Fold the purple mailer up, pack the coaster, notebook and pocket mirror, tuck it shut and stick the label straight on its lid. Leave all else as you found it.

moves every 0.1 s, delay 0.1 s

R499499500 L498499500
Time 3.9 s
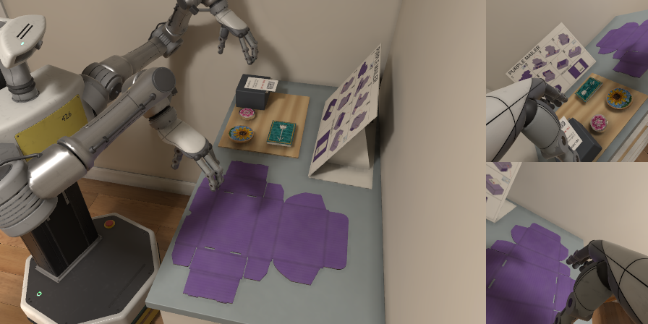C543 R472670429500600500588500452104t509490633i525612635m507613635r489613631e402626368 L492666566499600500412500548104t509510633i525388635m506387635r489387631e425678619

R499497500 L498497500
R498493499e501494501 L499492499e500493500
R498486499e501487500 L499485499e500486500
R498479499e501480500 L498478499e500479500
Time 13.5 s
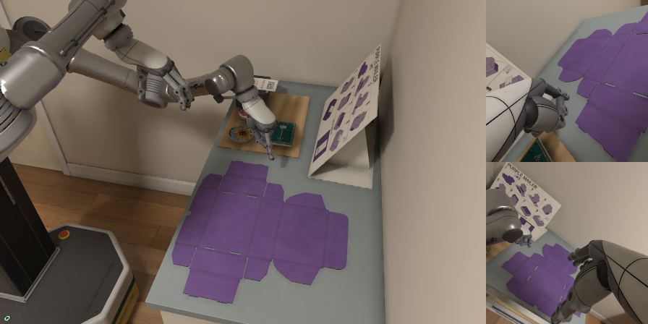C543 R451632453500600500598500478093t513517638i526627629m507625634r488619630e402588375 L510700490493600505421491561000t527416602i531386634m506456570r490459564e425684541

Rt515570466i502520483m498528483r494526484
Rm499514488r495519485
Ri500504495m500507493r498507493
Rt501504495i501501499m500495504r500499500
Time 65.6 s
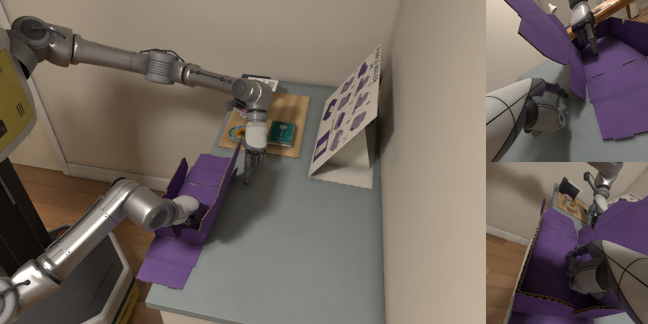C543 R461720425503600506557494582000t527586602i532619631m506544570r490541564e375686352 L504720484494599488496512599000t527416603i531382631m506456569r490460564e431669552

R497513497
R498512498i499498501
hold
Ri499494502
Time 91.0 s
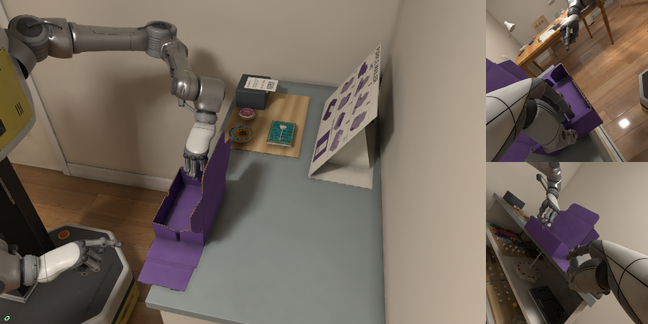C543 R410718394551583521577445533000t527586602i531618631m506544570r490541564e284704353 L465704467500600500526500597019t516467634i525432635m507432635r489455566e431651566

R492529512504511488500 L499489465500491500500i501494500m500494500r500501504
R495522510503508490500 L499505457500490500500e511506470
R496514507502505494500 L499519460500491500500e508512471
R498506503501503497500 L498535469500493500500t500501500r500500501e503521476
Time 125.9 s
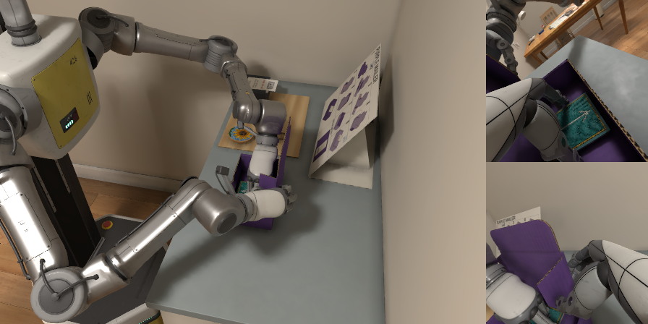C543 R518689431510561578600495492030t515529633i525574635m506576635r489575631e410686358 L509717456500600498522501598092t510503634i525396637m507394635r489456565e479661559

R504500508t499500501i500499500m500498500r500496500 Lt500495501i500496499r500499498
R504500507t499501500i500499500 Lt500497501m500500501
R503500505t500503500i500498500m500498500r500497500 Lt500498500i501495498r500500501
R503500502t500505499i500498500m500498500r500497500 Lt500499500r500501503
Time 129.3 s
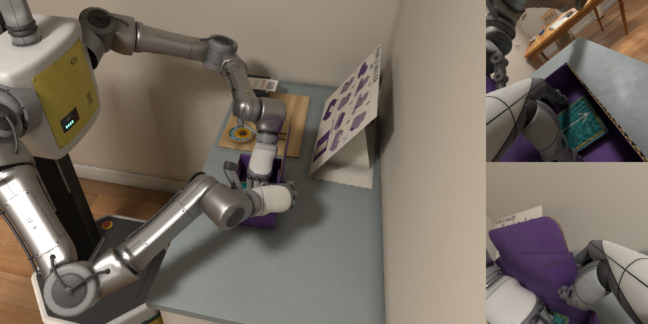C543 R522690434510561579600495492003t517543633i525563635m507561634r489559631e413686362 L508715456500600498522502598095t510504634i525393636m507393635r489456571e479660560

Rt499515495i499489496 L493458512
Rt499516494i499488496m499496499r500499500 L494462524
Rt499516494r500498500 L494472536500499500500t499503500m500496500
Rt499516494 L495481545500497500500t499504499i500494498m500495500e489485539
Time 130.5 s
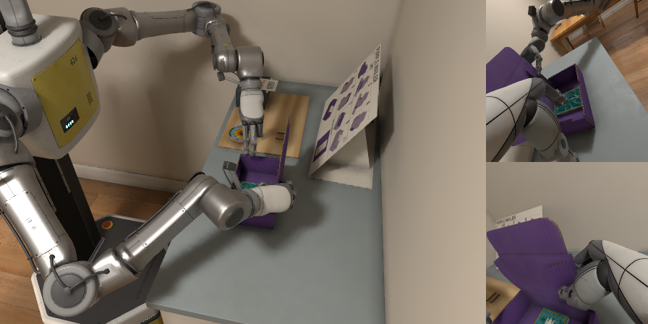C543 R522690434510561579600495492003t517542633i525562635m506561634r489558631e413687361 L503695491500600498486502599104t509510633i525391636m507387635r489456572e465646597

R496500499t500500499i500501500m499500500r500501500 L495502531500481500500
R496499499i500501500m500501500 L495502531500481500500
R496499499i500499500m500500499r500499500 L494501531500481500500
R496499499t500501500i500499500r500499500 L494501531501481500500
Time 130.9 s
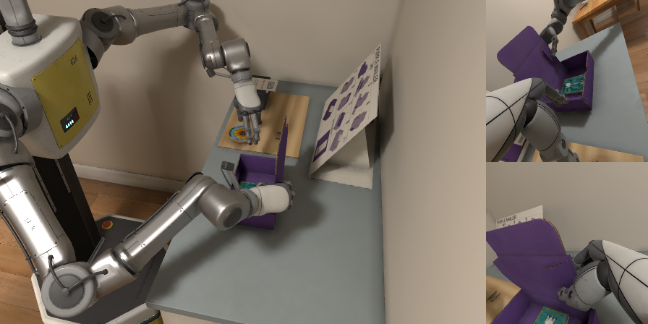C543 R520690434510561579600495492007t517540633i525564636m506562635r489560632e412687361 L501696504501600498460502592104t509510633i525391636m507387635r489456572e454645609

R496499497t500498500i500503500m500503500r500503499 L494501531501481500500
R495499495t499493500i500508499m500509500r500512500 L495501530500481500500
R495498493t499496500i500505499m500505500r500507499 L495501527500483500500
R495498492t499494500i500506499m500505500r500508500 L496501521500487500500
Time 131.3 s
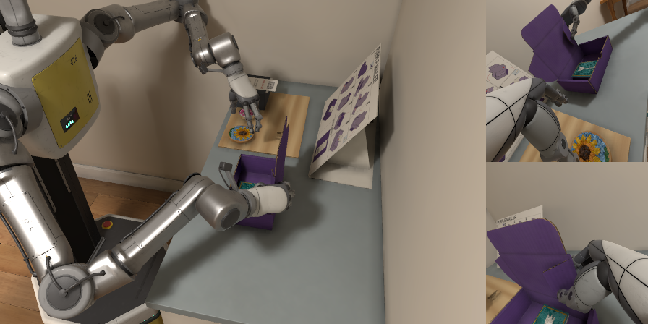C543 R519690433510561578600495492015t516536633i525568636m506566634r489564631e411687360 L499696517501600498437502577104t509510633i525391636m507387635r489456572e444643617

R495498486t499495501i500502500m500503501 L497500512501492500500
R493499474t498491500i499505500m500506501r500507500 L498500505501496500500
R491499461t498490500i499506501m500508501r500508500
R489499451t499494500
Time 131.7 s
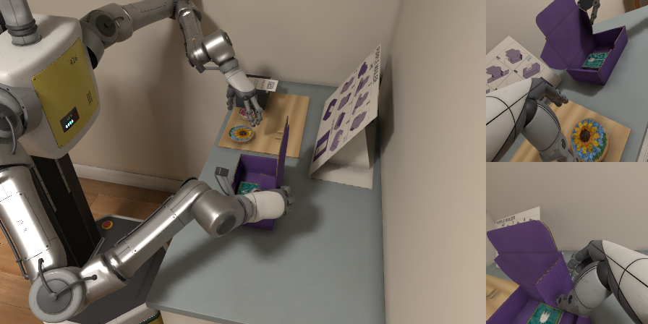C543 R517689427510561578600495492029t515528634i525573635m506572635r489573631e408685356 L498697523501600499427502568104t509510633i525391636m507387635r489456572e439641621

R488498452t500498500i500503500
R490498462t500501500
R494499477
R497500490
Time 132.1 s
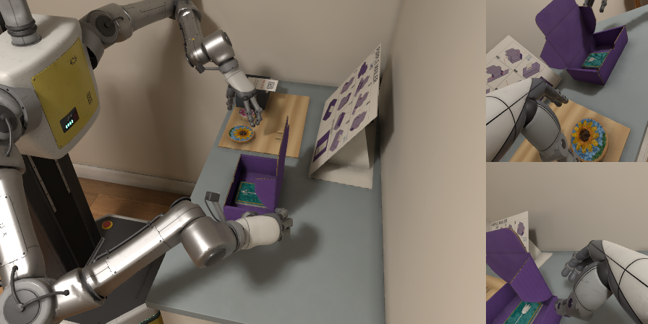C543 R513689409510561579599494492040t514522634i525578635m506578635r489579631e399679347 L498697523501600499427502568104t509510633i525391636m507387635r489456572e439641621

hold
hold
hold
hold
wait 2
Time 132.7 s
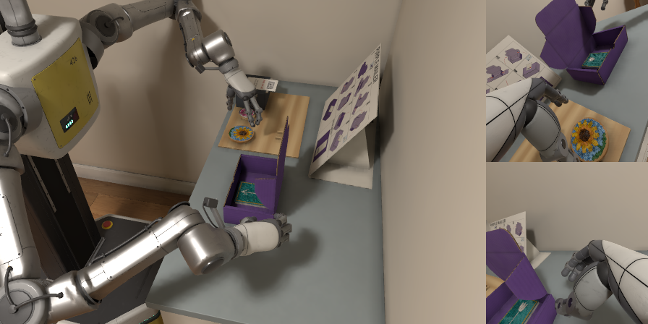C543 R513689407510561579600495492040t514523634i525579635m506578635r489579631e398678346 L498697523501600499427502568104t509510633i525391636m507387635r489456572e439642621

hold
R499499499 L498513500
L496527499
L497537499
L498537500e498526496
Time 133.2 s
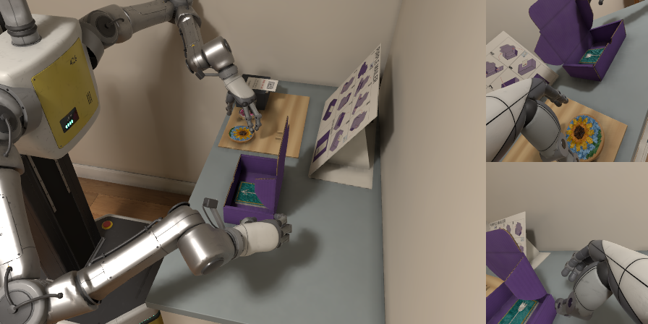C543 R513689407510561579600495492040t514523634i525579635m506578635r489579631e398678346 L497704523501600499427501568104t509510633i525391636m507387635r489456572e439645620

L498530500e498520497
L499520500
L499509500
L499503500
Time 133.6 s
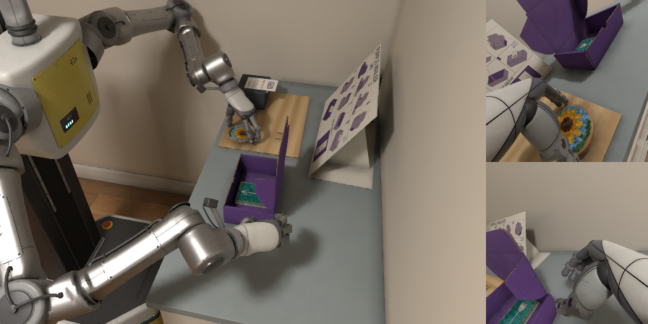C543 R513689407510561579600495492040t514523634i525579635m506578635r489579631e398678346 L497715523501600499427501568104t509510633i525391636m507387635r489456572e438654619

hold
Lt501495501i501498499m500502500
Lt501492501i501501500m500505500
Lm500505500
Lt501495500i500499499m500505500
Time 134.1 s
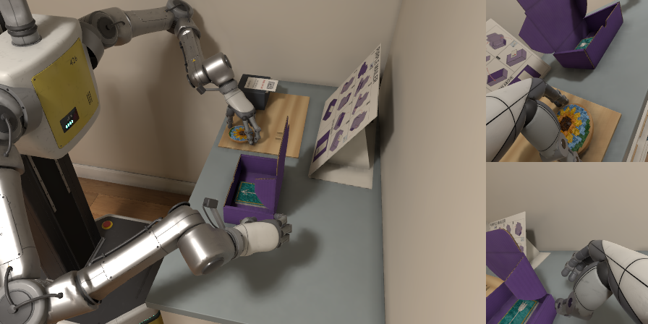C543 R513689407510561579600495492040t514523634i525579635m506578635r489579631e398678346 L497716523501600499427501568097t509505634i525394637m507390635r489456572e437655619

Lt501495500i500497498m500505500
Lt500499500i500495498m500505500
Lt500501500i500491498m500505500
Lm500505500
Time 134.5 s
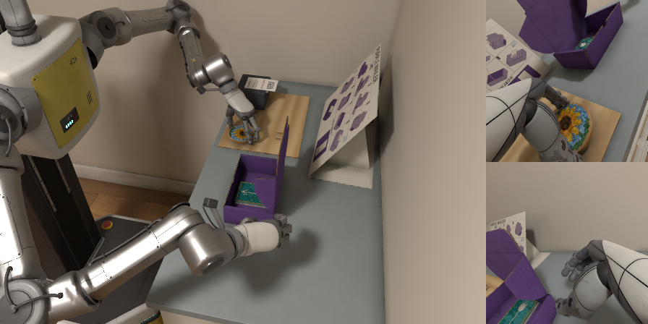C543 R513689407510561579600495492040t514523634i525579635m506578635r489579631e398678346 L497716523501600499427501568089t510501634i525396637m507396635r489456572e437655619

Lm500505500
Lt500494501i500499500m500501500r500500499
Lt501486501i500503501m500503500r500500497
Lt501479501i500507502m500507500
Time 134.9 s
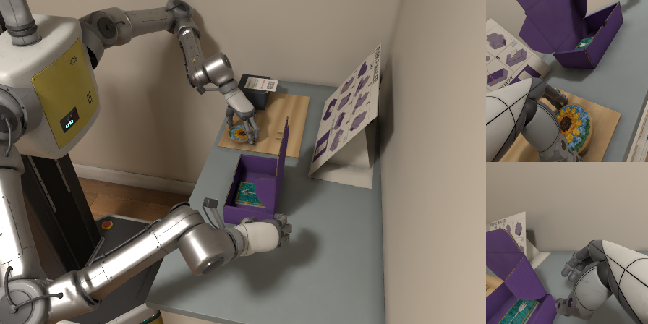C543 R513689407510561579600495492040t514523634i525579635m506578635r489579631e398678346 L497716523501600499427501568091t510503634i525390636m507400635r489456572e437655619

Lt500482501m500510500r500500497
Lt500485500i500505501m500513499r500500497
Lt499485500m500514499r500500497
Lt499485500r500500497
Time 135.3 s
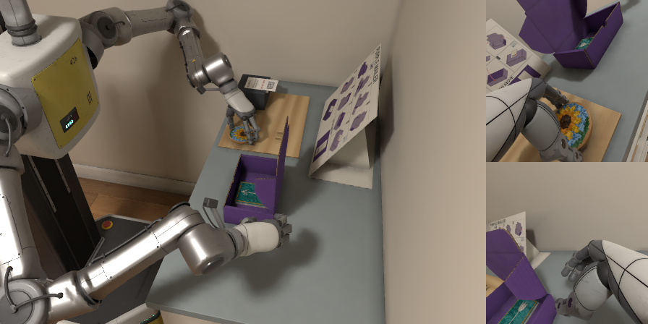C543 R513689407510561579600495492040t514523634i525579635m506578635r489579631e398678346 L497715523501600499427502568085t511497634i525395637m507397635r489456567e437654619

Lt499485500i500502500r500499497
Lt499484500r500499497
Lt499484500r500499497
Lt499484500r500499497
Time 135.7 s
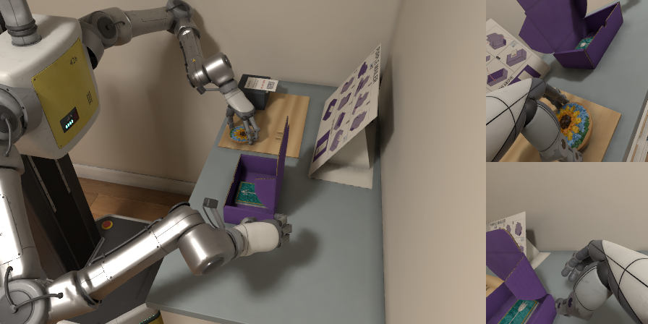C543 R513689407510561579600495492040t514523634i525579635m506578635r489579631e398678346 L497716523501600499427501568084t511497634i525396637m507397635r489455563e437654619

Lt499485500
Lt499485500r500499499
Lt499485500r500499499
Lt499485500
Lt499485500e496515498
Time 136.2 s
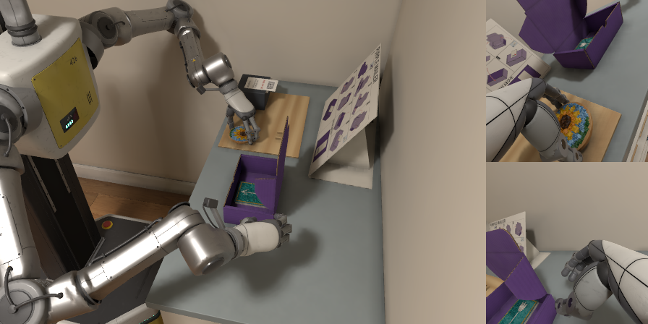C543 R513689407510561579600495492040t514523634i525579635m506578635r489579631e398678346 L497716523501600499427501568084t511497634i525396637m507397635r489454560e437655619

Lt499485500e491530496
Lt499485500e488540493
Lt498485500e487544489
Lt498485500e487545486
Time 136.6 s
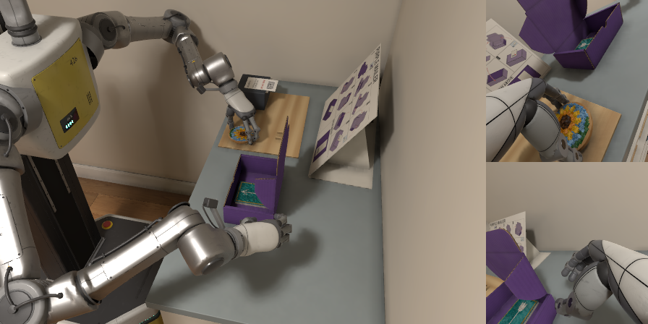C543 R513689407510561579600495492040t514523634i525579635m506578635r489579631e398678346 L497715523501600499427502568084t511497634i525396637m507397635r489454560e434664618

Lt498485500e487546482
R499500500 Lt498485500e490536484
Lt498485500
Lt498485500
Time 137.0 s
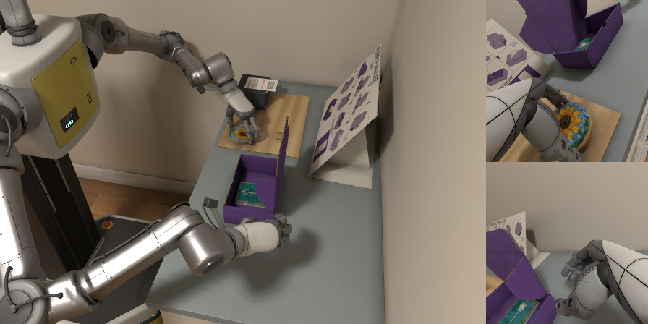C543 R513689407510561579600495492040t514523634i525579635m506578635r489579631e398678346 L497716523501600499427502568084t511497634i525396637m507397635r489454560e428681612

Lt498485500
Lt498485500
Lt498485500
L499493500t498485500
L499485500t498485500
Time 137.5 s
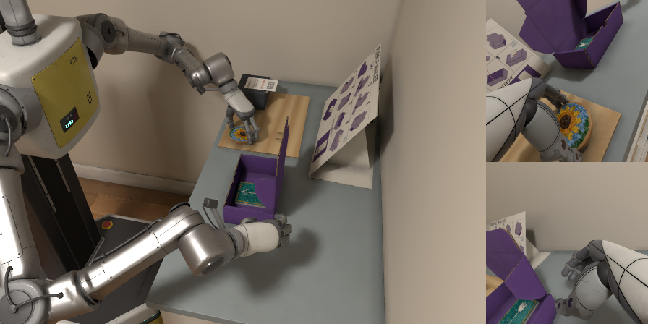C543 R513689407510561579600495492040t514523634i525579635m506578635r489579631e398678346 L497716523501600499427501568084t511497634i525396637m507397635r489454560e428682612

L499469500t497485500
L499453500t497485500
L499450498500503500500t497485500
L499458495500507500500t497485500
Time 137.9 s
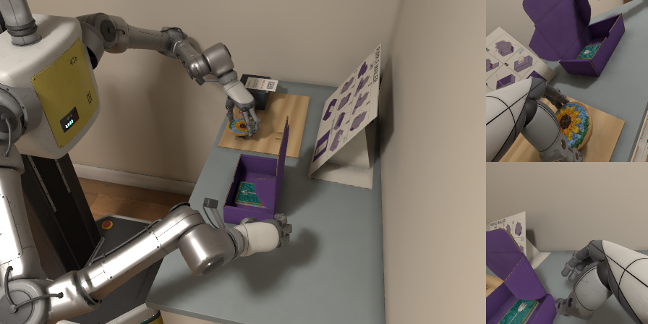C543 R513689407510561579600495492040t514523634i525579635m506578635r489579631e398678346 L497704523501600499427502568084t511497634i525396637m507397635r489454560e432676613

L498474491500512500500t497485500
L497486488500516500500t497485500
L498495483500518500500t497485500
L500497479499519500500t497485500
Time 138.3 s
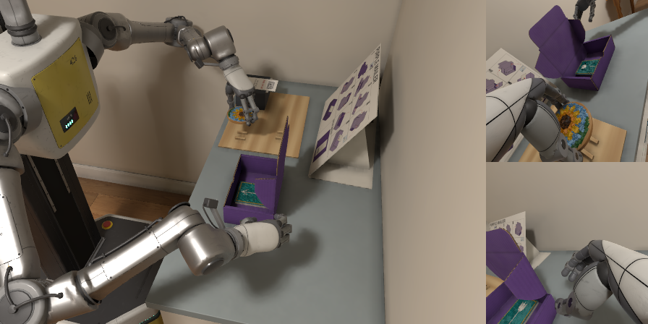C543 R513689407510561579600495492040t514523634i525579635m506578635r489579631e398678346 L496693519501600499438502578084t511497634i525396637m507397635r489454560e438667614

L501499471499518501500t497485500
L503500465500517500500t497485500e530509471
R499499500 L506500456500515500500t497485500
L509500450500514500500t497485500
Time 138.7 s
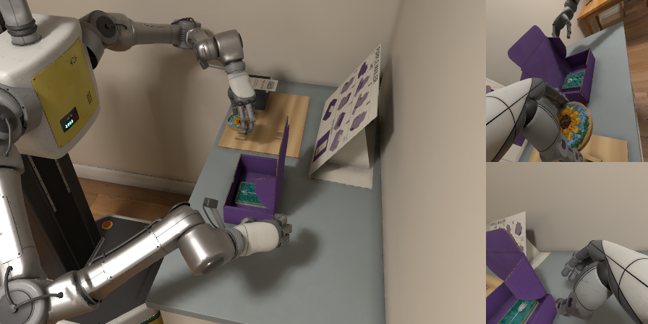C543 R513689407510561578600495492040t514523634i525579635m506578635r489579631e398678346 L497692508501600499460501592084t511497634i525396637m507397635r489454560e448667606

L510500445499513500500t496485500
L511501443499513500500t496485500
L511501442499513500500t496485500
L511502442500513499500t496485500
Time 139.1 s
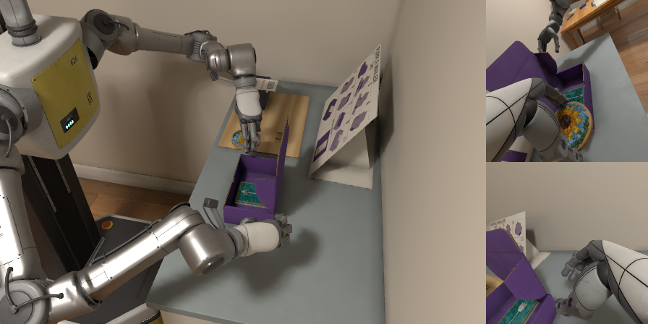C543 R513689407510561578600495492040t514523634i525579635m506578635r489579631e398678346 L502693487500600499479501598084t511497634i525396637m507397635r489454560e463671587

L511505443499511499500t496485500
L511510446499508499500t496485500
L508519458499504499500t496485500
L505528472t496485500
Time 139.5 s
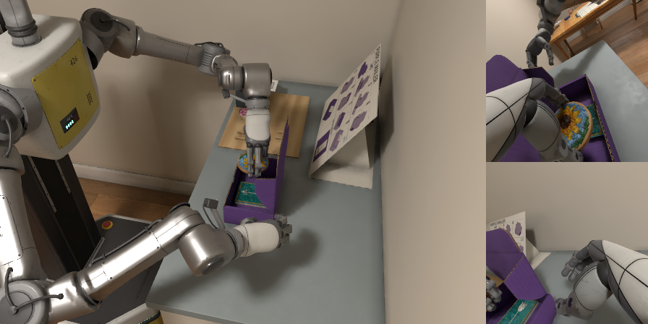C543 R513689407510561579600495492040t514523634i525579635m506578635r489579631e398678346 L507696463499600499495501600084t511497634i525396637m507397635r489454560e474671565

L503535487499500499500t496485500
L501536497t496485500
L500528502t496485500
L499517502t496485500
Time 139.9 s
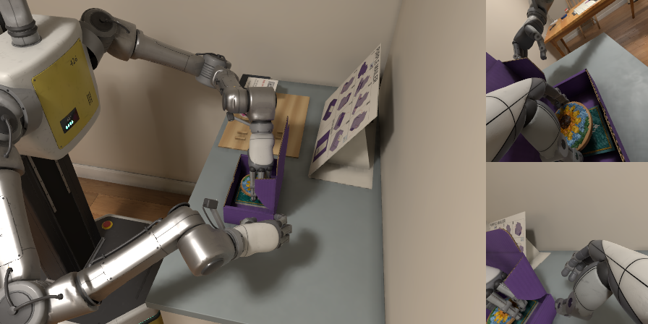C543 R513689406510561579600495492040t514523634i525579635m506578635r489579631e398678346 L509709455499600499497501600084t511497634i525396637m507397635r489454560e473677558

L499507502t495485500
Lt495485500
Lt495485500
Lt495485500
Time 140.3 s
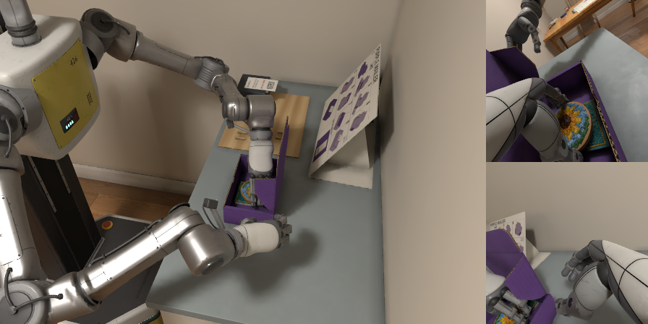C543 R513689406510561579600495492040t514523634i525579635m506578635r489579631e398678346 L508713455500600498496502600084t511497634i525396637m507397635r489454560e471679558

Lt495485500
Lt495485500e494512491
L499499500t495485500e488524484
Lt495485500m500513500e484530479
Lt495485500e484528477
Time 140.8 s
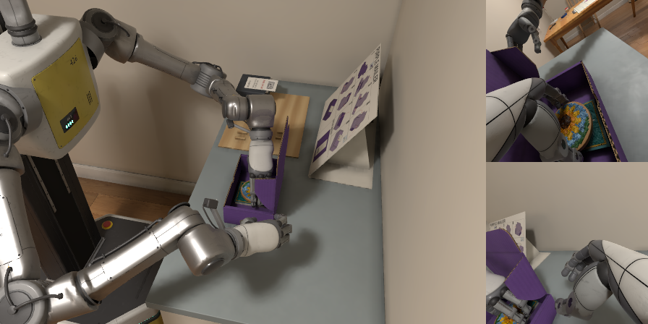C543 R513689407510561579600495492040t514523634i525579635m506578635r489579631e398678346 L509713455500600498496502600084t511497634i525396637m507398635r489454560e469684556

L499499501t495485500e489518483
Lt495485500e496508491
Lt495485500
Lt494485500
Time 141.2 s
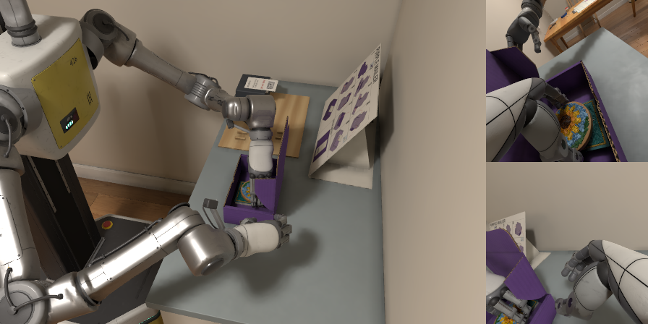C543 R513689406510561579600495492040t514523634i525579635m506578635r489579631e398678346 L508714455500600498496502600084t511497634i525396637m507397635r489454560e464692550

Lt494485500
Lt495488500i500501501m500511500
Lt498495500m500504500
Lt500501500i500500499m500499500
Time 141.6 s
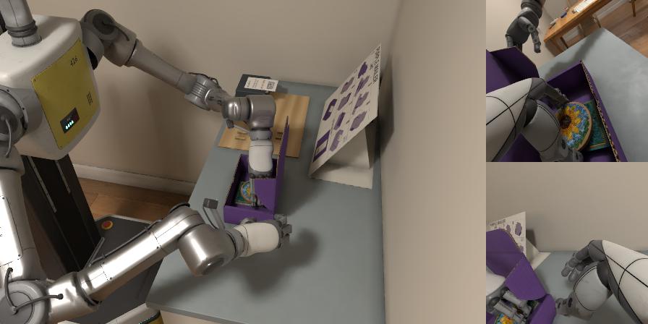C543 R513689406510561579600495492040t514523634i525579635m506578635r489579631e398679346 L508713455500600498496502600085t511498634i525395637m507397635r489454560e464692550

Li500500499
Li500498500m500499500
Lt500500501m500499500
Lt500502500i500498500m500497500
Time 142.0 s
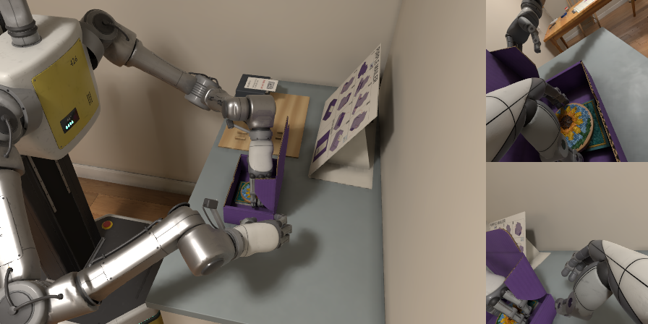C543 R513689406510561579600495492040t514523634i525579635m506578635r489579631e398679346 L508713455500600498496502600088t510499634i526394637m507396635r489454560e464692550

Lt499508500i500498500m500493500r500501503
Lt499508499i500496499r500501506
Lt499506499i500496499r500501507
Li500496499r500501506
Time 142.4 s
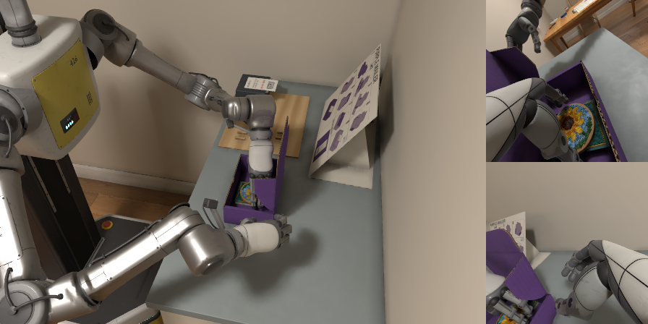C543 R513689406510561579600495492040t514523634i525579635m506578635r489579631e398679346 L508713455500600498496502600100t509507634i526391636m507389635r489455564e464692550

Lr500501505
L499495501r500501504
L498478503
L497460506i500501500
